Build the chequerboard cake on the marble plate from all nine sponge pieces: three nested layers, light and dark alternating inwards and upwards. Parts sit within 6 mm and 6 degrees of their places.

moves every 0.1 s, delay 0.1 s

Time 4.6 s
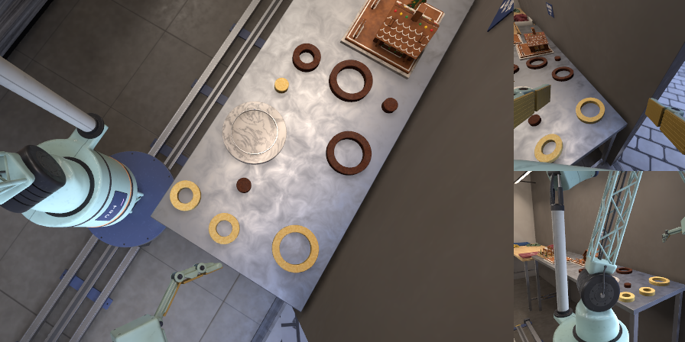C581 R490693203580550532534505406176e373567244

hold
B500501500
B500504499
B500508498
B500512497
B500516496
B500521495
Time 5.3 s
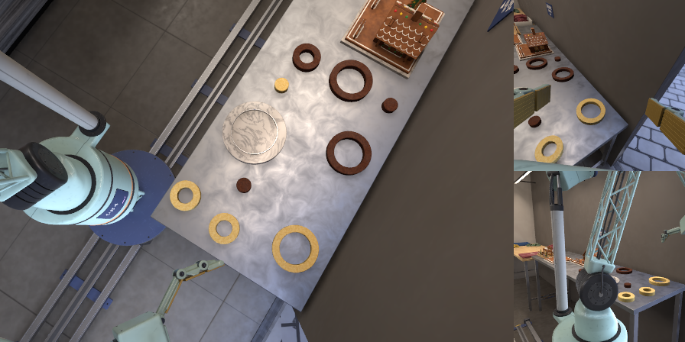C581 R492693206581550531533505406176e375567247

B500525494
B499528493
B499531492
B500535491
B499539491
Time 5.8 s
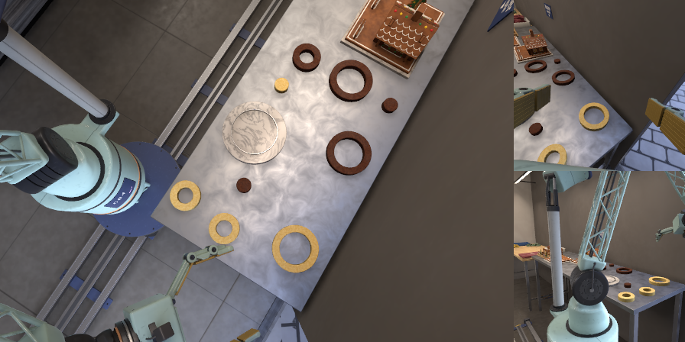C581 R497693214581550529531505405176e382567260

B498543490
B498546489
B497549488
B496552487
B496555486
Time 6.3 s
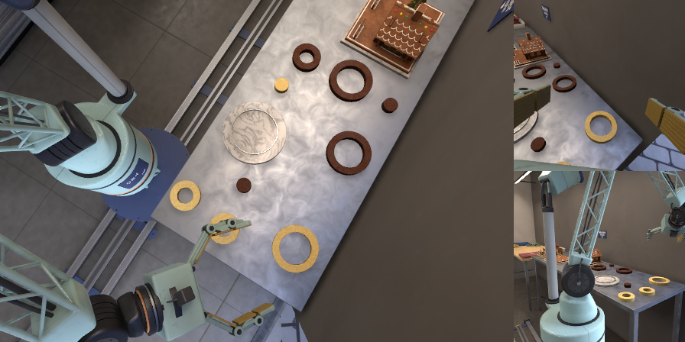C581 R506693230582550526527505404176e393567281

B496558486
B495560486
B493562485
B492565484
B492566484
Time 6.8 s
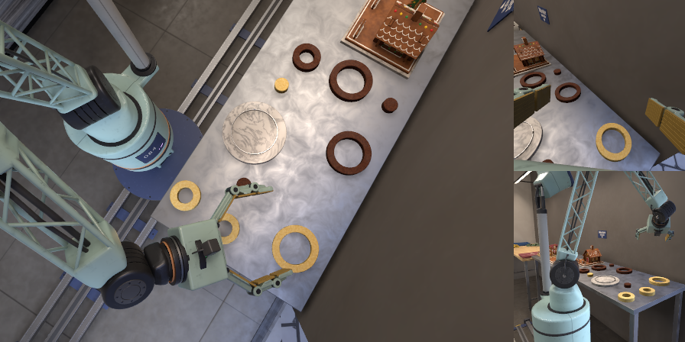C581 R518693250584550521522505403176e408567307

B491568484
B490569483
B489571482
B487571483
B486572483
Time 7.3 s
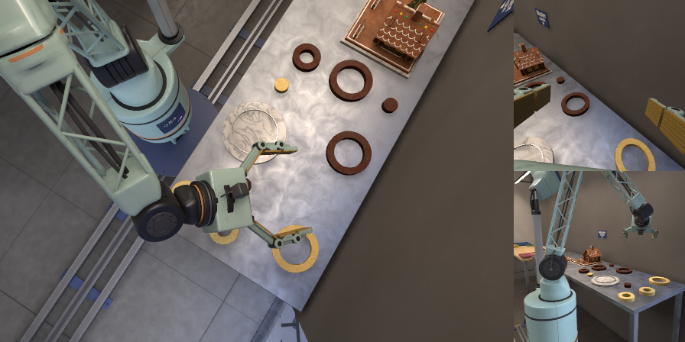C581 R531693273585550516515505401176e425567338

B485572482
B484572482
B484572482
B483572482
B481571482
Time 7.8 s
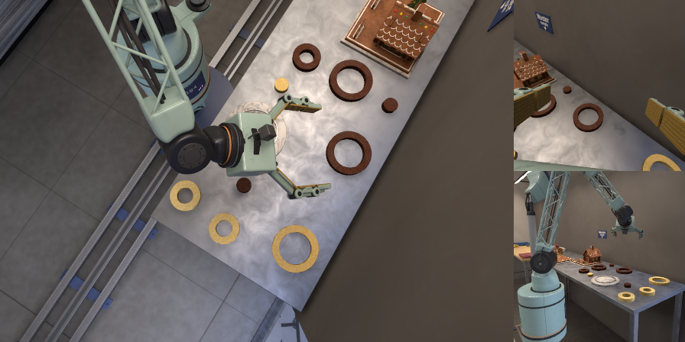C581 R544693299586550510509505401176e443567371

B480570483
B480569483
B480567483
B479566483
B479564484
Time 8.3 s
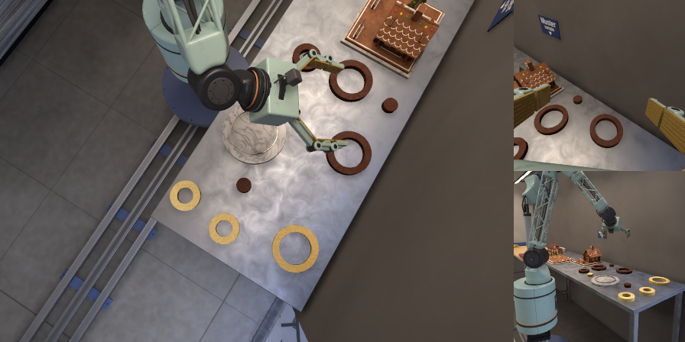C581 R557693325586550504502505400176e460567403

B479562484
B478560485
B478557485
B479555486
B480552486
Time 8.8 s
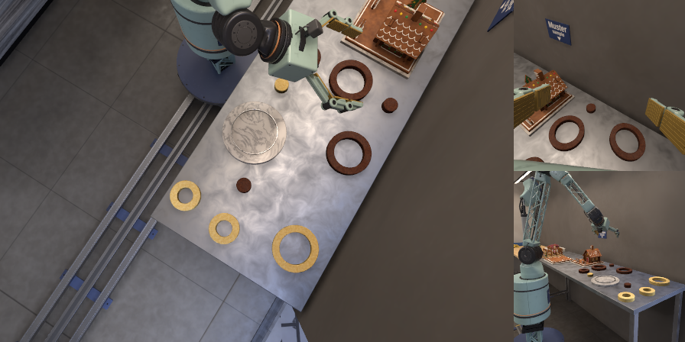C581 R567693348586550499496505400176e475567431

B480549487
B480546488
B481543488
B482541489
B483537490
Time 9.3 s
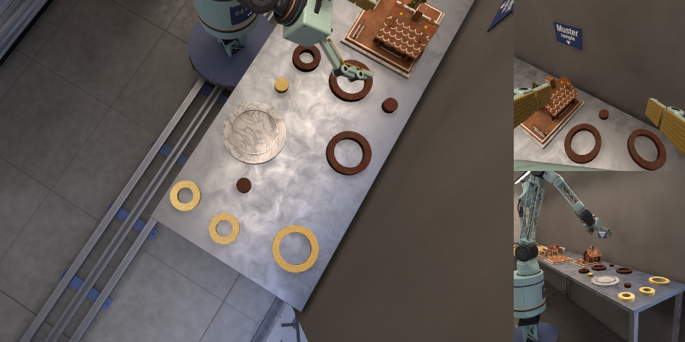C581 R575693366586550495492505400176e486567454

B484533491
B486530492
B488527493
B488523493
B490519494
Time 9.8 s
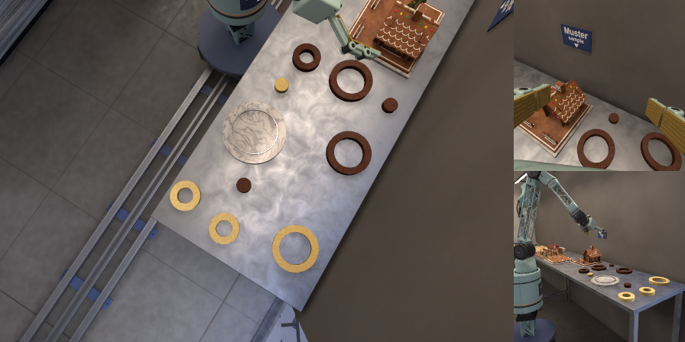C581 R581693379586550493488505401176e494567468

B492516496
B494513497
B496509497
B497505498
hold
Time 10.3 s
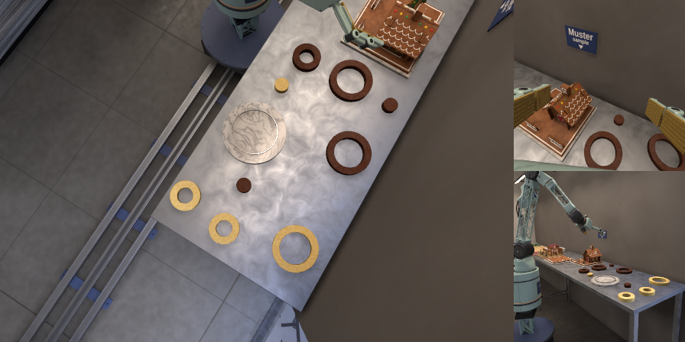C581 R583693384586551491487505401176e497567474

hold
hold
hold
hold
hold
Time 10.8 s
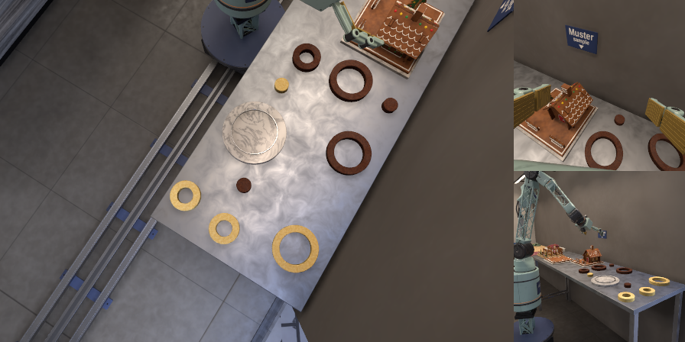C581 R583693384586550491487505401176e497567474

R501505500501500502500
R501512501502500504500
R502522502503499506500
R501532502505499510500
R501541500506500514500
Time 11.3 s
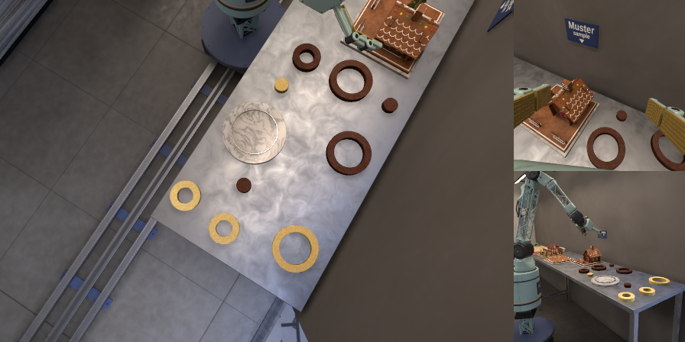C581 R583700385582556494487508401176e499568470

R501547499505500516500
R500550496504501517500
R500550493502501518500
R500549490500502518500
R501549487499502518500
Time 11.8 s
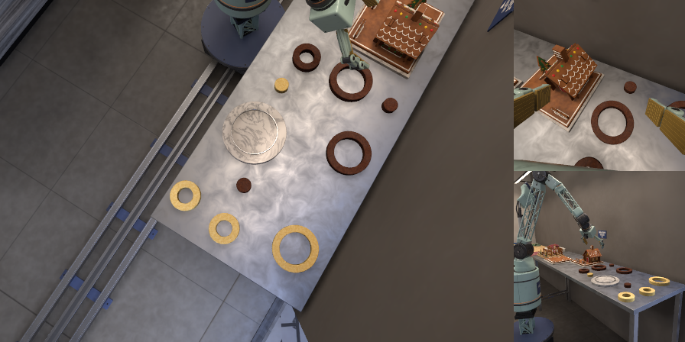C581 R583726383563577499484512402176e509573457

R503549485497502516500
R505547484495502514500
R504544487495502511500
R503539490495502508500
R501532493496502506500
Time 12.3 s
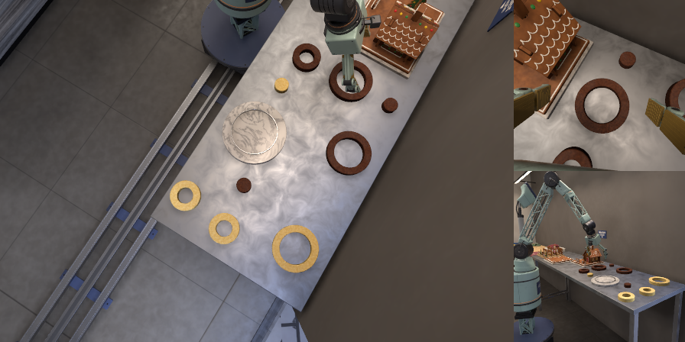C581 R585751375543590495480504402176e522582444

R500525497
R499517500
R499511500499500501500
hold
R500501500
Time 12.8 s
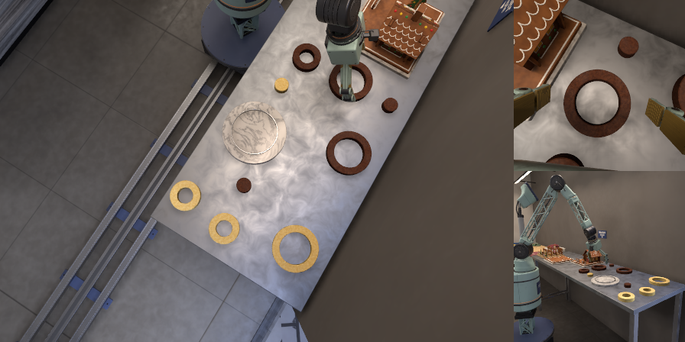C581 R585762374539592492479500402176e526585439

hold
hold
R500503500
R501507500
R502513500
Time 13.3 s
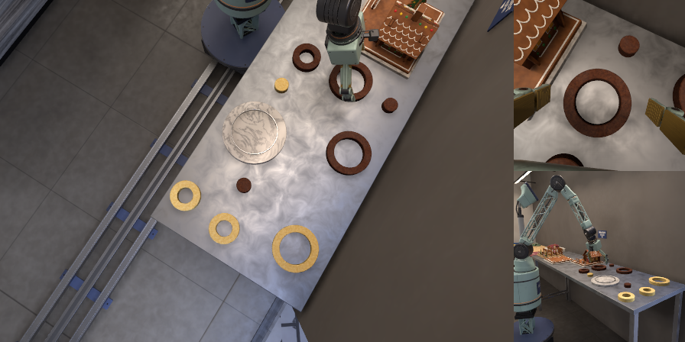C581 R585763374539592492479500402176e526586438

R501515500
R501514500
R500511500
R500508500
R500505500
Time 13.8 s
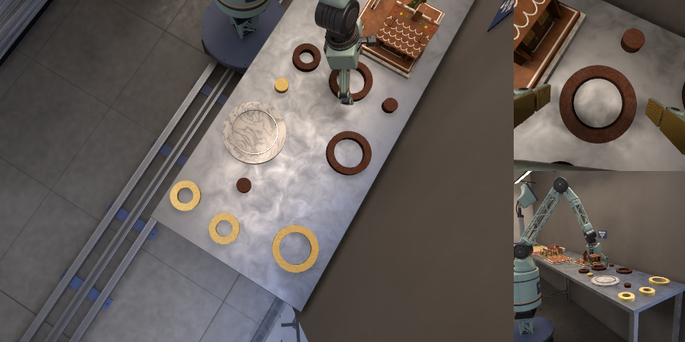C581 R586770374539592492479500402176e529590433

hold
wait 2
R500500500500500500460
R500500500500500500460
R500500500500500500460
R500500500500500500460
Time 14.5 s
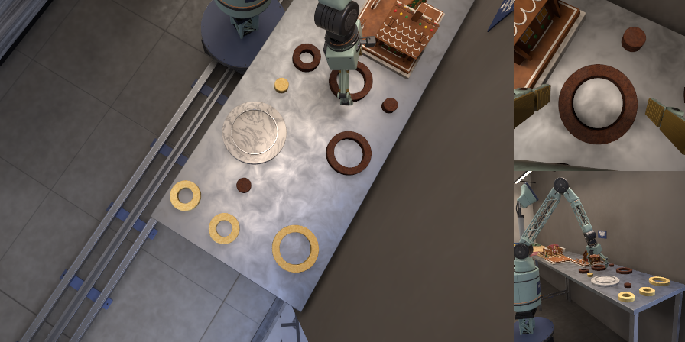C581 R586771374539592492479500402169e529590433

R500500500500500500470
hold
hold
hold
hold
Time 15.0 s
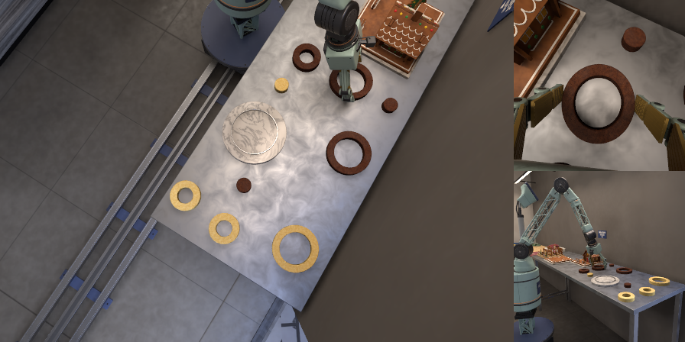C581 R586770374539592492479500402136e529590433

R500501500
hold
R500500500500500500496
R499496499
R497489498
